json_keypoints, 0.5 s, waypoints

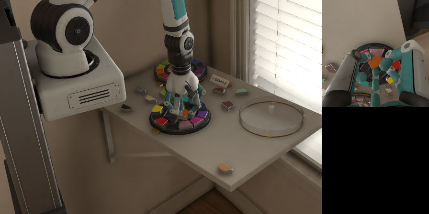R 414 148 65, 0 0 -100, -49 87 -1, 29, tips 0 -23 147, 26 -9 108, 13 18 146, -12 19 147, -25 -9 108. Base. Camera -103 -1139 956, 27 80 -53, 93 -37 -8
{"arm": {"points": [413.4, 148.5, 185.2, 425.9, 126.4, 65.4, 401.9, 169.5, 65.1], "thumb": [0.0, -23.0, 147.0], "index": [25.7, -8.6, 108.2], "middle": [13.0, 18.4, 146.2], "ring": [-12.4, 18.6, 147.1], "little": [-25.5, -8.7, 108.1]}, "base": [0.0, 0.0, 0.000]}

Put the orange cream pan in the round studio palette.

{"arm": {"points": [348.9, 226.6, 176.8, 365.3, 222.0, 56.8, 332.1, 230.8, 56.8], "thumb": [0.0, -15.2, 143.5], "index": [26.0, -8.8, 108.9], "middle": [11.8, 12.2, 143.5], "ring": [-10.4, 12.8, 144.7], "little": [-25.7, -8.4, 108.8]}, "base": [-0.2, -0.1, 0.000]}
